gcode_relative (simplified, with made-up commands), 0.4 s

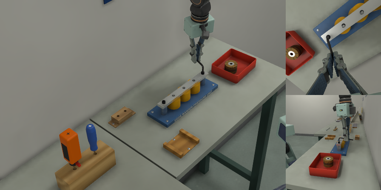R 551 190 113, 7 0 -100, 2 100 0, 4. Base. Camera -704 1002 1199, 69 -32 -65, -45 -89 -4

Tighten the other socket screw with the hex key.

G91 G1 X0.3 Y4.3 Z1.0 A0.0 B0.0 C4.9 S0.0
